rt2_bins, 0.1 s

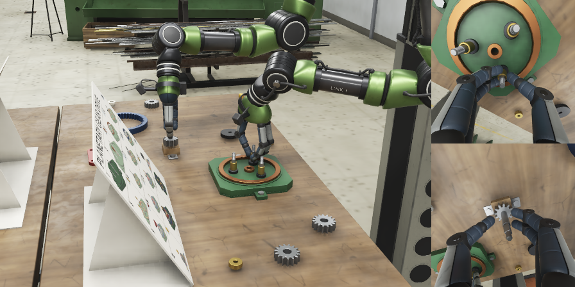R 574 -34 74, 0 -9 -100, -5 -100 9, 28, tips 0 -23 146, 12 22 147, -12 22 147. L 366 90 52, 0 0 -100, 69 -73 0, 6, tips 0 14 145, 12 -9 146, -12 -10 147. Base. Camera 566 1309 622, -8 -91 -41, -100 8 0

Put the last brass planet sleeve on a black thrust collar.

0 128 128 128 128 128 128 199 128 128 128 128 128 128 128 128 128 128 128 128 128 128 128 255 128 128 128 128 128 128 128 128 128 128 128 128
